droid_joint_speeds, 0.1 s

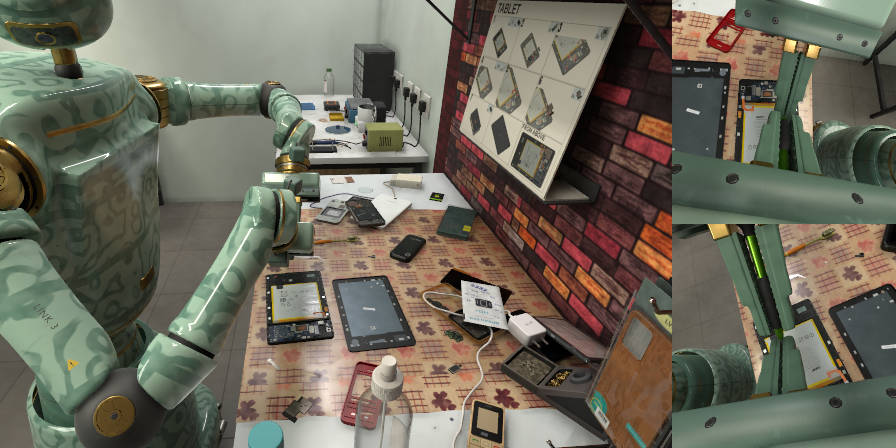R joints 55 26 -44 118 105 -101 9, 445 -7 127, -1 68 -74, 100 0 0, 1. L joints 96 44 -90 120 109 -54 -3, 445 21 149, 2 -69 -73, -100 -1 -1, 10. Torso joints 223. Base. Camera 561 -659 553, -3 87 -48, 100 5 1

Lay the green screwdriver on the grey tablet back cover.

[0.00, 0.00, 0.00, 0.00, 0.00, 0.00, 0.00, 0.99, 0.00, 0.00, 0.00, 0.00, 0.00, 0.00, 0.00, 1.00, 0.000, 0.000, 0.000, 0.00]
